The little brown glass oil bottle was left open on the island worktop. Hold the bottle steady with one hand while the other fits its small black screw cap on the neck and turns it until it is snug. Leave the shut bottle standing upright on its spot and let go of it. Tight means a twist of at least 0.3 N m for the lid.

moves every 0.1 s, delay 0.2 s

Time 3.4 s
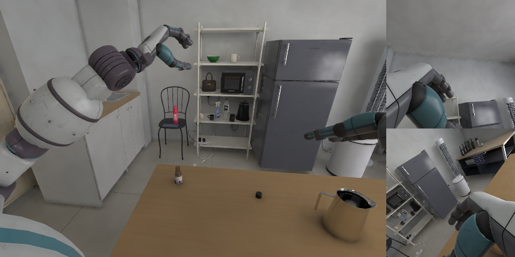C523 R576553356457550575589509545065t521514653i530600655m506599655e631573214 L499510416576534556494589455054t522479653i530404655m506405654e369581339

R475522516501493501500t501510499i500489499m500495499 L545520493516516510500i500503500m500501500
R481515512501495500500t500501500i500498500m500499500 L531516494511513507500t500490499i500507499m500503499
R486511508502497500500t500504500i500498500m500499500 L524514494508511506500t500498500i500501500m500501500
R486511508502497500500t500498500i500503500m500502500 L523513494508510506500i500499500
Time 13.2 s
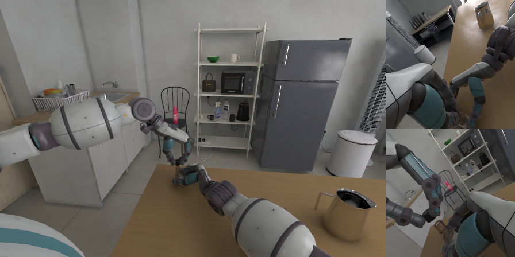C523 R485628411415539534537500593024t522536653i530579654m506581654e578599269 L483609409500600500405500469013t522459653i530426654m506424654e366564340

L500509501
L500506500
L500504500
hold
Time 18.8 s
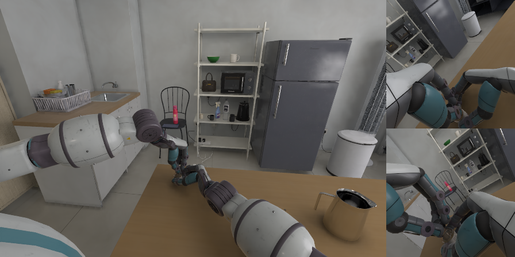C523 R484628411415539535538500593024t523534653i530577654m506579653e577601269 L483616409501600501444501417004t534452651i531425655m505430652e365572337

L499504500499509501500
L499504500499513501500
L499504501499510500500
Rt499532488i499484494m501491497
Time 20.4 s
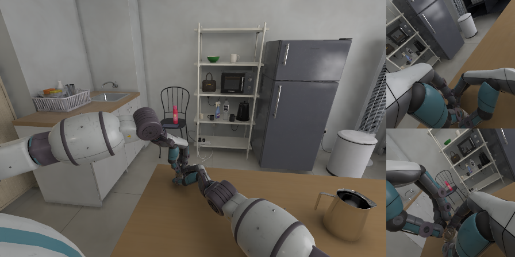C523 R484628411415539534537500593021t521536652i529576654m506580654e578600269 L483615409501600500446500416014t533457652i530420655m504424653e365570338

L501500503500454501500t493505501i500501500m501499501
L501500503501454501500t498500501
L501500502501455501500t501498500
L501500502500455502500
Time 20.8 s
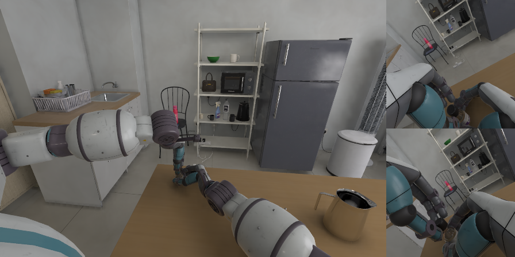C523 R484628411415539534537500593021t521537652i529576654m506580654e578599269 L484616410502600499506499400032t520469653i530416655m506417654e373564347

L500500502499454502500
Rt500528490m500488495 L500500502499454502500
L500500501499467502500e534477520
L500500500500485502500t501499500
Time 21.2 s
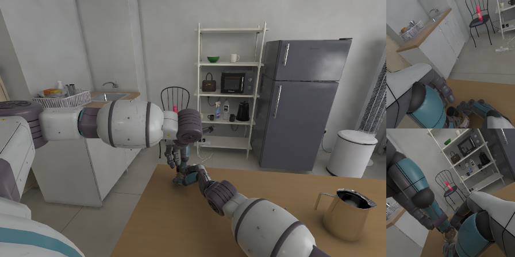C523 R484628411415539534537500593021t521537652i529576654m506580654e577599269 L483615411502600501572499430030t521468653i530417655m506418654e393546363

hold
R500502500
Li500501500
L501501500t501500500i500505500m500504500
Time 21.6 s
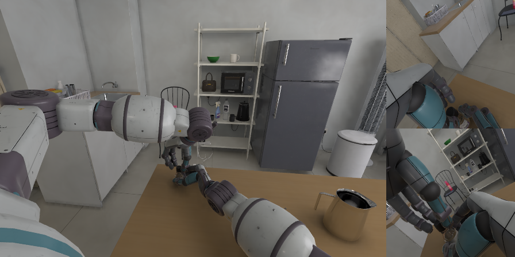C523 R484628411415539534537500593021t521537652i529576654m506580654e578599269 L483615411500600501580500440030t521468653i530417655m506418654e397543365

L502501499499500500500t501500500i500505500
Lt499500500i500506500m500505500
L501500499t499500500i500506500m500505500
Li500506500m500505500
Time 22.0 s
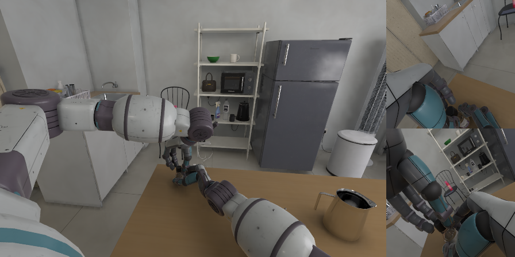C523 R484628411415539534537500593021t521537652i529576654m506580654e578599269 L484615411500600500580500440025t522468653i530423655m506422654e398543365

L500500500i500506500m500505500
Li500500499m500505500
Li500499499m500505500
Lm500505500
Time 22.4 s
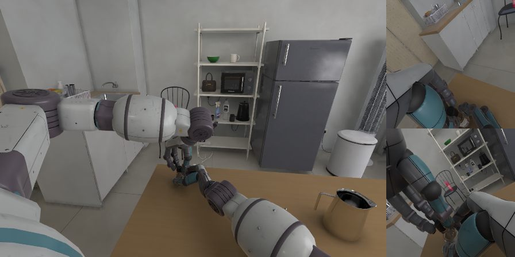C523 R484628411415539534537500593021t521537652i529576653m506580654e578600269 L484615411500600500580500440019t521468653i530428655m506428654e398543365

Lt500497500m500501500
L500503500500509500500t501485497i500508498m500503498
L500507500500522500500t502478494i500513496m500505497
L499507499500530500500m500506497
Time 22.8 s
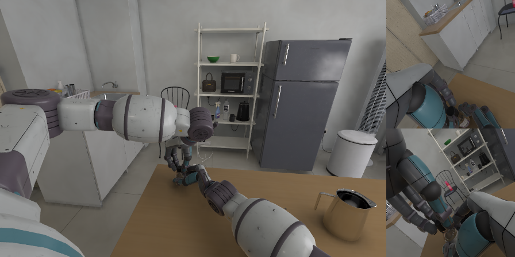C523 R484628411415539534537500593021t521537652i529576653m506580654e578599269 L484615411500600500580500439017t521466653i530426654m506431655e398543365

L499505499500532500500t501479494i499514495m501507497
L499505499500532500500t500477492i499517493
L499505499500532499500t499474491i499519492m501507497
L498505499500532499500t497472490i499521491
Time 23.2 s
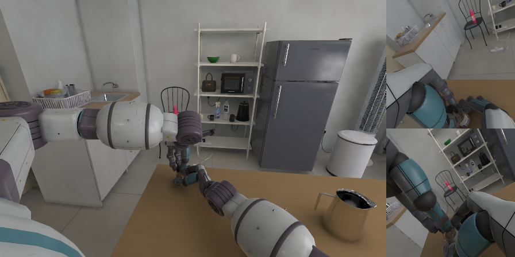C523 R484628411415539534537500593021t521537652i529576653m506580653e577600269 L484616410499600500543500410011t526462653i530427654m506434653e385552358

L498505499500533499500t495473490i499522491e470527473
L498505499500533499500t493474490i499523490
L498504499500532499500t491475491
L498504499500524499500
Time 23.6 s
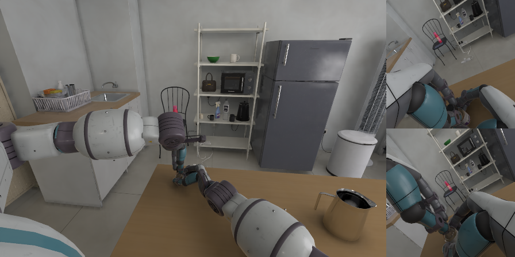C523 R484628411415539534537500593021t521537652i529576653m506580653e577600269 L484616410500600500505500400008t531459652i531426655m506436652e376560350

L498504500t487476491i497524490m500502499
Rt501526491i500490497m501489496 Lm501505497
R506501501t502525491i500488496m501488496
L499505501499501501500t494476491i500522491m501509495
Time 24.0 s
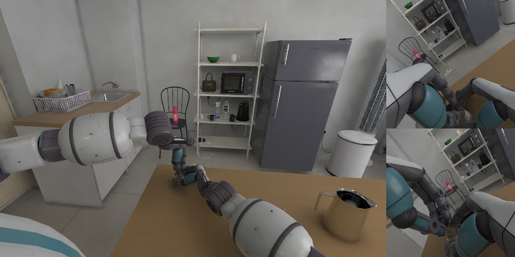C523 R483628411415539534537500593012t521541651i529571652m506577652e577600269 L484616409501600501478501402010t525459652i529426654m505432654e369567343

L498505501499510501500
L497505500500524501500t493476490i500524490
L496505500500532500500
R504499501t502521493i500488496m500492497 L496505500500534500500t494476491i498521492m502511494
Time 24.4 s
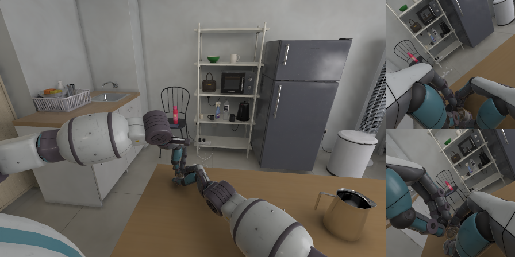C523 R483628411415539534537500593008t521543651i529570652m507574652e577600269 L484616409500600500469500405010t525459652i531426654m505432654e368567342

Rt503520493m500496499 L496504500499525500500e494502492
R505498501t503521492i500489496 L496503500499512501500
Ri500489496
Rt504521492
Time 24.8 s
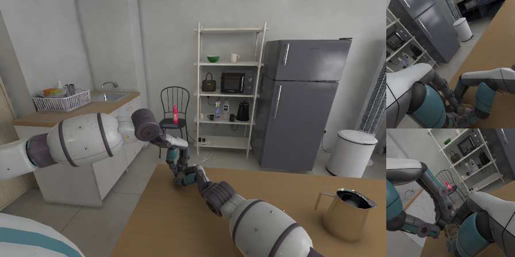C523 R483629411415539534537500593000t520548650i530566651m507565649e576601269 L483616409502600501434502425011t522461652i532427654m505431655e364571336

Rt504519493 Lt496478492i498518493m501510494
R505497500t501509497i499495498 Lt498489497i499508498m501505498
R504497500t499500500i499500500m500501500 L498503500t500499500i500501500m500501500
R502497500t500499500 L499502500t499499500i500501500m500501500
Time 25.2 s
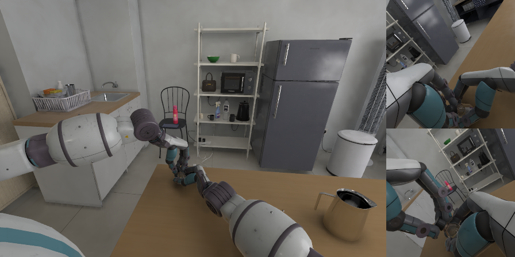C523 R483629411415539534537500593000t520548650i530566651m507565649e576601268 L483616409502600501434502425012t523461652i532427654m505431655e364571336

R501497500i500501500 L500501500m500500499
R499498500t501501499m500501500 L500501500m500501499
R499498500t501500499i501502499m500502500 L500501500t499497499
L500500500t499497500i498500500m501503499
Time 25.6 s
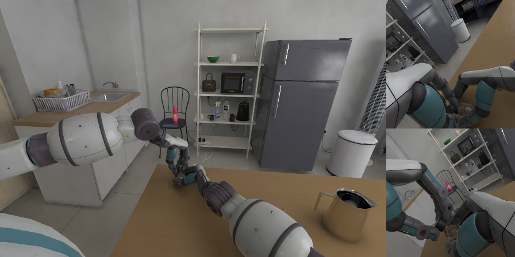C523 R483628411415539534537500593002t519545651i530568652m507566649e576601269 L483616409501600501434501425015t523463653i532426654m505430655e364571337

Ri500501500 Lt499494499i498502500
L500499500t499490498i498504499m501505498
Rt501501500 L500498500t499493498i499503499m500504498
L500498500t499496499i499502499m500503498
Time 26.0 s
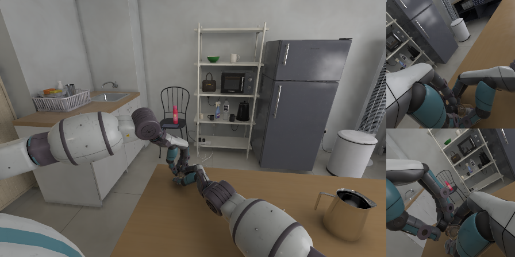C523 R483628411415539534537500593004t519544650i530570651m507568649e576601269 L483616409501600500434501425015t523463653i531425655m506430655e365570337

Rt500502500 L500497500
hold
L500498500i500503499
Rt500502499
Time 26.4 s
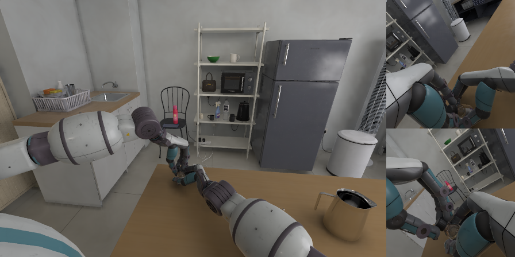C523 R483628411415539534537500593004t520545650i530570651m507568650e576600269 L483615409500600500434500425015t523462653i530425654m505430655e365570337

Lt498495499
hold
Rt499501500
hold
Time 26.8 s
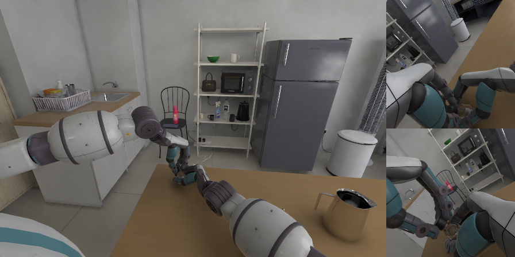C523 R483628411415539534537500593003t520546650i530570651m507568650e577600269 L483615409500600500434500425015t522463653i530425654m505430655e365570337

hold
L500499499
hold
hold
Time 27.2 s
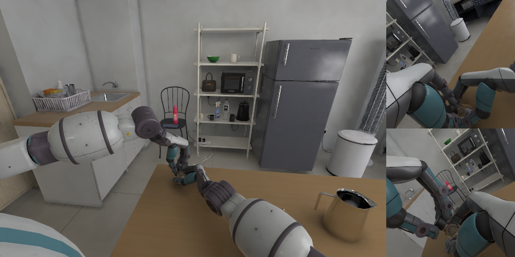C523 R483628411415539534537500593003t520545650i530570651m507568650e577600269 L483615409500600500434500425015t522463654i530425654m505430655e365570337

L499500500
Rt499499499i500501500m500502500
Rt500491501i500508502m500511503
R500499500t500483503i500515503m499517504 L500499500m501503499
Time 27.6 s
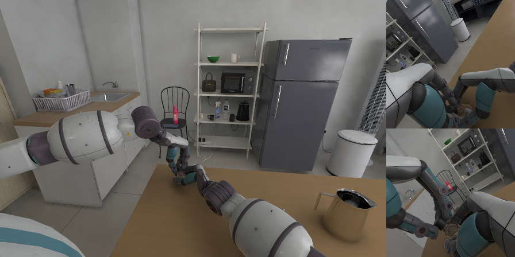C523 R483628411415539534537500593003t520545650i530570651m507568650e576600269 L483615409500600500434500425015t522463654i530425654m505430655e365570337

Rt501477503i500517503m499518504
Rt502486502i500513501m499512502
Rt501495501 L500500500499498501500
Rt501501500 L501501501498494502500
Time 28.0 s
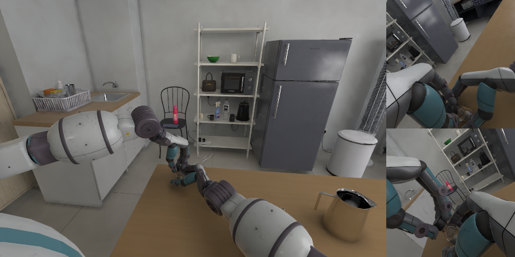C523 R483627411415539534537500593044t520524653i530588655m506588654e577600269 L483614409500600500434500425015t522463653i530425654m506429655e365570337

Rm500501500 L501500501497489504500
Ri500501500 L502499502496484505500
R501500500 L502499502494479507500
R502500500 L502499503494474509500t500494499
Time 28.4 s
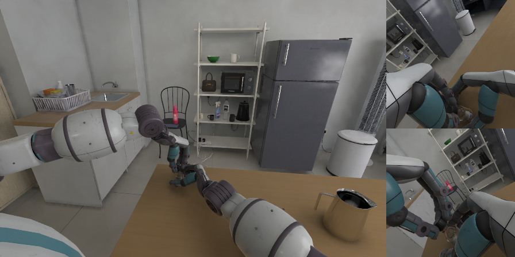C523 R483627411415539534537500593045t521525653i530590654m506591654e577600269 L483615409497600496443495418015t522463653i530425654m506429655e366568340

R503500500 L502499504494470510500t500494498
R503500500 L502499504494467511500
R503499499 L501500503495466511500
R503499499 L501500504496466511500t500493498i500504499m500504498
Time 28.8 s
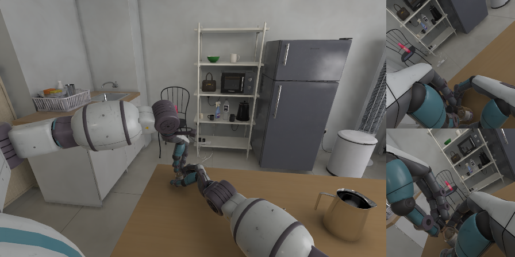C523 R484627411415539534537500593046t521525653i530591654m506591654e577600269 L483615410489598484479482404015t522462653i530425654m506429655e375560349

L500500503497467510500t500490498i500506499m500505498
R502500500 L500500503498468510500t501489498m500506498
L500500502499471509500
L500500502499475508500t500492498i499504498m500504498e528485515
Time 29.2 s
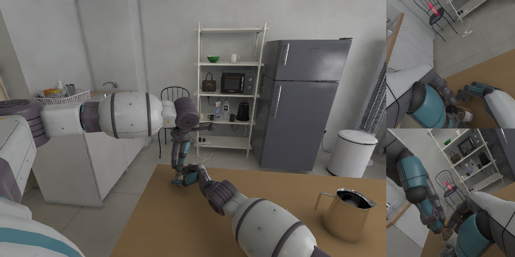C523 R485627411415539534537500593046t521525653i530591654m506591654e578600268 L483615411487595472529477407014t522462653i531425654m505429655e389549360

R500499500 L499500501500481506500t500494498i499503499
L499501501500487504500t499496499i499502500m501503499
L500501500500493502500t499497499i500502500
L500503500
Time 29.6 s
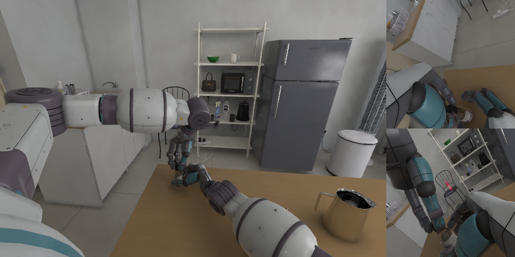C523 R485627411415539534537500593046t521525653i530591654m506591654e578599268 L483615411488594467560480422014t522462653i530425655m505430655e399542366

L500503500500500501500t499497499i500502499
L500503500i500501499
hold
Lt500495499i500502499
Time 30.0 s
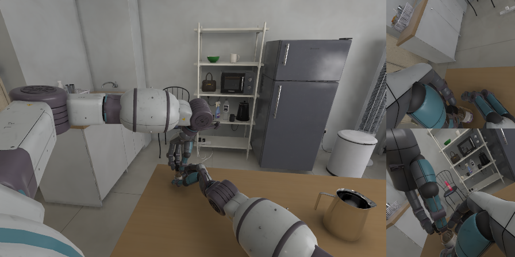C523 R485627411415539534537500593046t521525653i530591654m506591654e578599269 L483616412488594467563481425015t522463653i530425655m506430656e402541367

hold
Lt500494498m500503498
hold
L500500500t500493498i499503499
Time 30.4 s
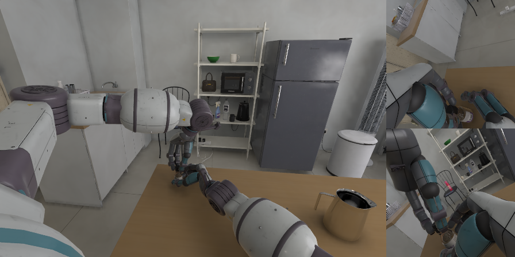C523 R485627411415539534537500593046t521525653i530591654m506591654e578599269 L483616412488594467563481425015t522463653i530425654m506430655e402541367

L500499500t500492498i499504499m500504498
L500498500501500500500t500490498i500506499m500505498
L500497499504500501500
L500497498507500502500
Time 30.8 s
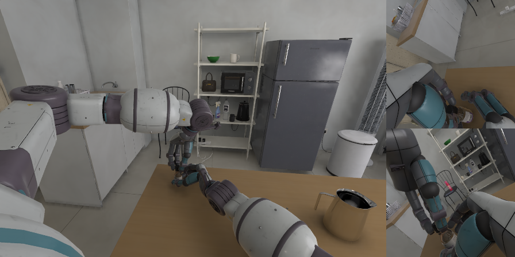C523 R485627411415539534537500593046t521525653i530591654m506591654e578599269 L483616412488594467563481425014t522462653i530425654m505430655e402541367

L501498497509500503500t500492498i499505498m501504498
L501500498510500503500t500493499i499503499m501503499
L501501498508500502500t500494499
L500502499504500501500t500494499
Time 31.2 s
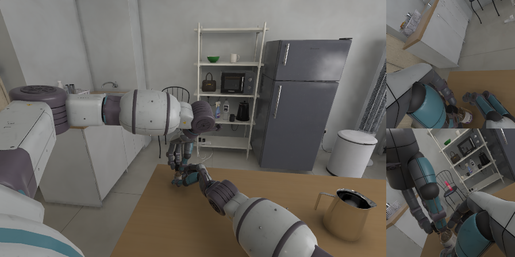C523 R485627411415539534537500593046t521525653i530591654m506591654e578599269 L483615411485596479564493423014t522462653i530425654m506430655e402541367

L499502500t500495499i500502499
L500503500t499496499m500503499
hold
L500501500
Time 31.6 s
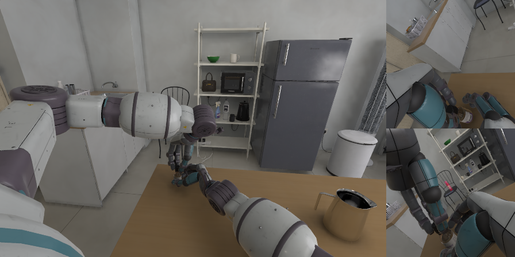C523 R485627411415539534537500593046t521525653i530591654m506591654e578599269 L483616411484597482564496423015t522462653i530425654m506430655e402541367

R500501500
Lt500495499
hold
Rt500504500i500496500m500496500 L500501500501500500500t500498500i500501500m500501500
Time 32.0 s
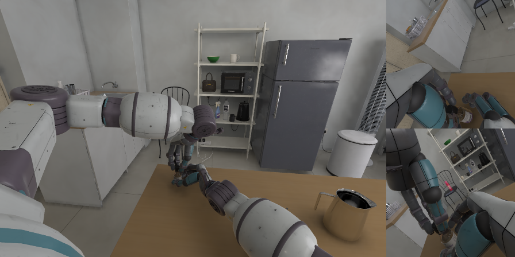C523 R485627411415539534537500593046t521525653i530591654m506591654e578599268 L483616411484597482564496423015t522462653i530425654m505430655e402541367

R498501499t500505500 L500500500t500501500i500499500m500499500
Ri500496500m500496500
R498501500t500504500i500496500m500496500 Lt500501500i500499500m500499500
R499500500t500503500i500496500m500496500 L500500500500499499500t500501500i500499500m500499500
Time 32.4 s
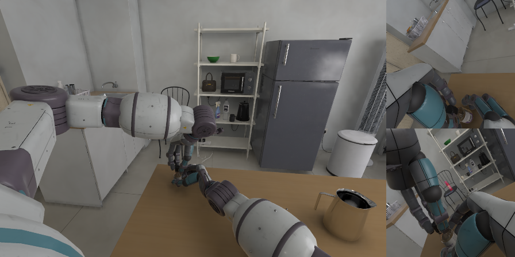C523 R485627410415539534537500593039t521529653i530588654m506587654e578600268 L483616411484597483564497423017t522464654i530424654m505429656e402541367

Rt500503500i500496500m500496500 L500500500501498499500t500502500i500498500m500498500
Rt500504500i500496500m500496500 L499499499503496498500t500505500i500494500m500493500
Ri500496500m500495500 L499499498505494497500i500494500m500490499
Rt500499500i500496500m500501500 L498499498506492495500t500502500m500491499
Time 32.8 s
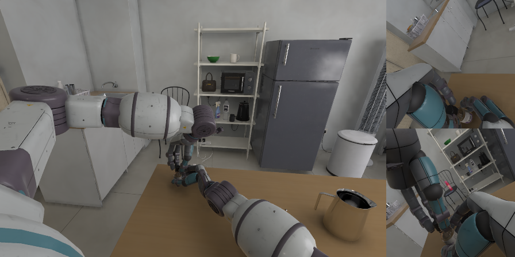C523 R484628410415539534537500593031t522532653i530583654m506583654e578600268 L483616411485598484565497424020t522465654i530423654m505427655e401541367

Rt500502500i500499500m500499500 L498499498507491494500t500499499
Rt501515496i500492497m500496498 L498499498507491495500t500498500
Rt503528492i500485495m500491497 L499499498507492495500
Rt503532489i499481493m500489496 L499500499505493496500
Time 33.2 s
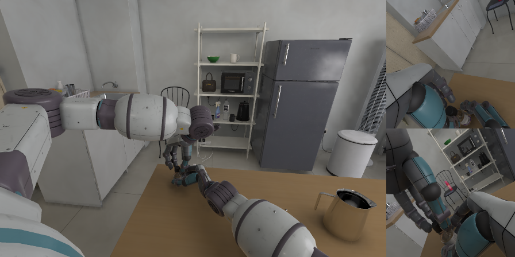C523 R484628410415539534537500593027t521534653i530580654m506581654e578600268 L483615410495600493574499433030t522467653i530417654m505417654e398543365

R500501500 L499500499504494497500
R500502500i499480494m501488496 L499500499503496498500
R500503500 L500500499502498499500
hold
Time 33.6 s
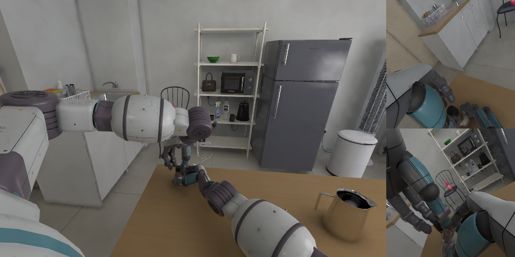C523 R484628410415539534537500593024t522536652i529580654m505581654e578600268 L483615410500600499580500440029t522467654i530417654m505417654e396544365

hold
hold
hold
Lt499497500i500501500m501503500
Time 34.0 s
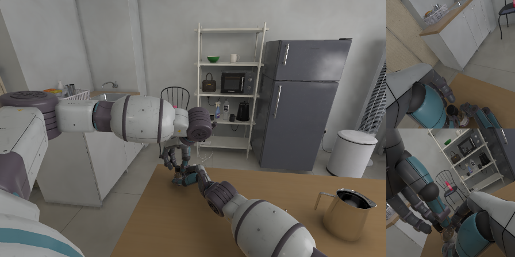C523 R484628410415539534537500593024t522536653i530580655m506581654e578600268 L483615410500600500580500440029t522467654i530417654m505417654e396544365

L500500501t499494500i500504500m501505500
Lm500505500
Lt500494500i500504500m500505500
Lt500500499i500504500m500505500
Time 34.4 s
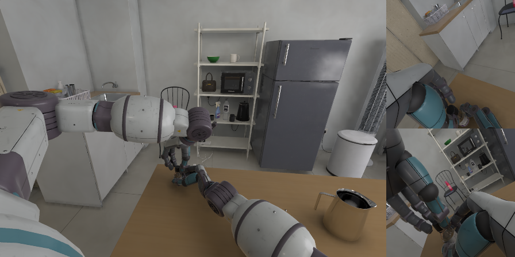C523 R484628410415539534537500593024t522536653i530580655m506581654e578600268 L483615410500600500580500440023t521463654i530420654m506420655e396544365

Li500504500m500505500
Li499500500m500505500
Lm500505500
Lt501500500i500498500m500505500
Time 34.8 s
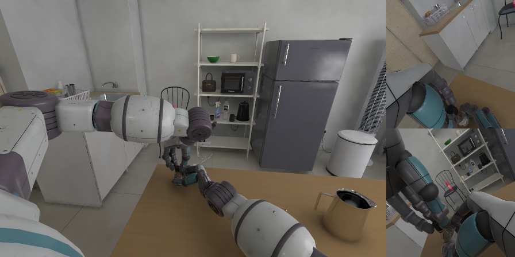C523 R484628410415539534537500593024t522536653i530580655m506581654e578600268 L483615410500600500580500440018t521463653i530424655m506426655e396544365

L500501500500502500500t501494499i500504499m500501499
L501504500500515500500t501486497i500510498m500503498
L500507499500529500500t502481495i500512497m500504497
L499506499500537499500t501485496i500509497
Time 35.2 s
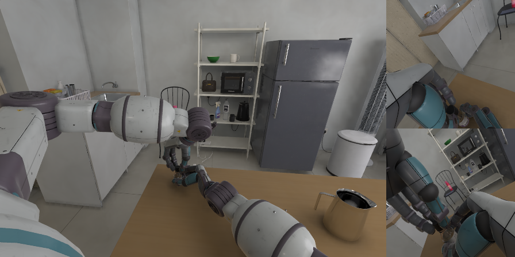C523 R484628410415539534537500593024t522536653i530580655m506581654e578600268 L483615410500600500578500438016t521463653i530424654m506429655e396544365

L498505499500539499500t500483495i500512496m501504498
L498505499500539499500t498480494i499514495m501504499e459531470
L499505499500537499500t496478492i499517494m501504498e463526470
L498504499500524499500t495476491i499520493m500505498
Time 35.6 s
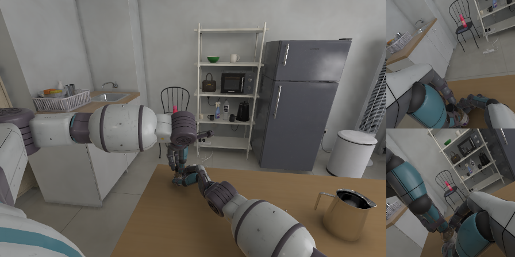C523 R484628411415539534537499593024t522536653i530580655m506580654e578601268 L483616410500600500531500405011t527459653i530423655m506432653e380556354

L499504500500510499500t493473489i500523491
hold
R501502500 Lt492475490
L500504500500502500500t491475490
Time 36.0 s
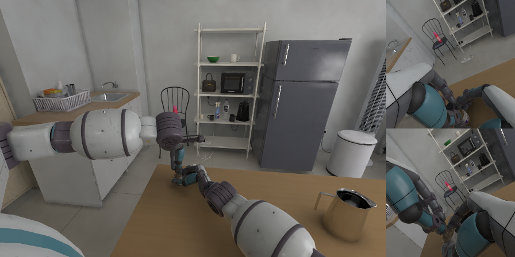C523 R484628411415539535537499593024t523536653i530580655m506580654e577601268 L482616410500600500510500401009t529457652i531423655m505433652e374560349

R500502500 L499504500500509500500
L499504500499517500500
L498504500499522500500t489475490m501503499
R500502500 L498504500500521500500
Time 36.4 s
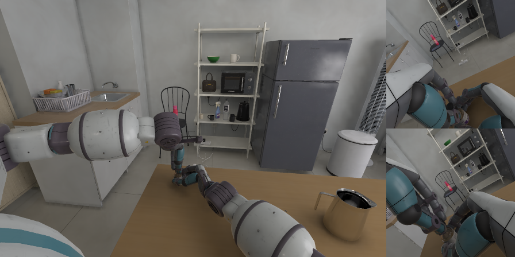C523 R484628411415539535537499593024t523535653i530579655m506580654e577601268 L482616410500600500499500400008t529457652i531423655m505434652e372562347

L499504500500514499500
Rt500531489m500490496 Lt487477490i498524490
hold
Lt485477490
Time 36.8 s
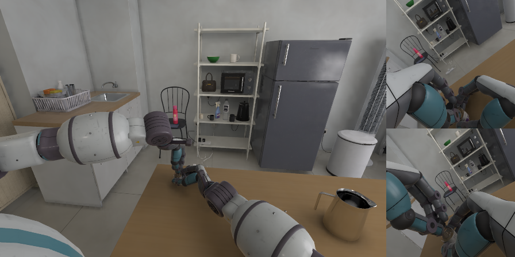C523 R484628411415539535538499593024t523535653i529579654m506580654e577602268 L482616409500600501480501402007t529456652i532422655m505434652e368565343

L500503500t491483493i498519493m501501499
L501500501t496494498i499506498m500501500
L503497502t500501500i501500500m500499500
L502496502i501500500
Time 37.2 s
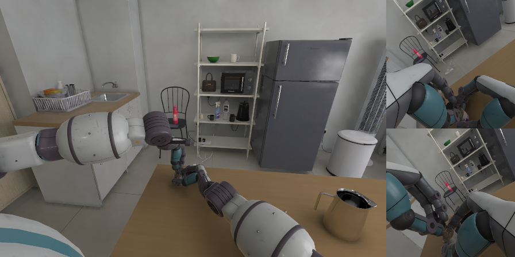C523 R484628411415539535538499593024t523535653i529579654m506580654e577602268 L482616409501600500480501402008t530456652i531421655m506434652e368565343

Lt498501500m500498500
L501496500t498500500i499500500m500498500
L501493500t498502499i499498499m500496500
L501487500t496507500i499494499m500489501
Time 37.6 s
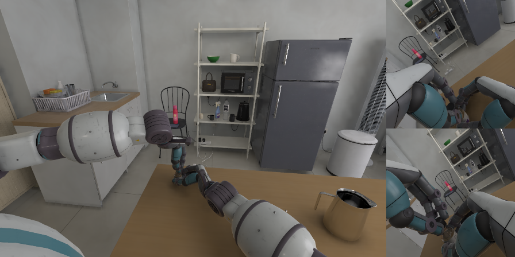C523 R484627410415539534537500593024t522536653i529579655m506580654e578601268 L483615410500600500479500402011t531459652i532420655m505433652e369565343

L500484500t493513500i499490499m500482501
L500489500t493515501i499489500m501479501
Lt495513501i499490500m500485501
L500500501t498507501i499495500
